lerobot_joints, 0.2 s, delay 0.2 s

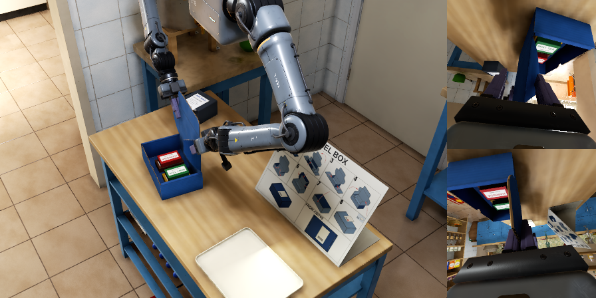R joints 23 65 -97 121 -8 -10 15, 149 -109 183, 2 71 -70, -100 1 -2, 7. L joints 6 61 -75 120 -18 -13 13, 152 94 181, 1 -70 -71, 100 1 1, 59. Torso joints 672. Base. Camera 659 1280 1282, -34 -68 -65, -89 45 0
{"right_j1.pos": 23.2, "right_j2.pos": 64.5, "right_j3.pos": -97.3, "right_j4.pos": 121.0, "right_j5.pos": -8.2, "right_j6.pos": -9.6, "right_j7.pos": 14.8, "right_grip.pos": 7, "left_j1.pos": 6.0, "left_j2.pos": 61.4, "left_j3.pos": -74.9, "left_j4.pos": 120.4, "left_j5.pos": -18.5, "left_j6.pos": -12.6, "left_j7.pos": 12.6, "left_grip.pos": 63, "t1.pos": 672.0, "forward.pos": 0.0, "left.pos": 0.0, "turn_left.pos": 0.0}

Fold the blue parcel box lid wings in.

{"right_j1.pos": 23.3, "right_j2.pos": 64.2, "right_j3.pos": -97.3, "right_j4.pos": 121.0, "right_j5.pos": -8.4, "right_j6.pos": -9.9, "right_j7.pos": 14.9, "right_grip.pos": 0, "left_j1.pos": 6.0, "left_j2.pos": 61.4, "left_j3.pos": -75.0, "left_j4.pos": 120.5, "left_j5.pos": -18.5, "left_j6.pos": -12.7, "left_j7.pos": 12.4, "left_grip.pos": 0, "t1.pos": 671.9, "forward.pos": -0.1, "left.pos": 0.0, "turn_left.pos": 0.0}
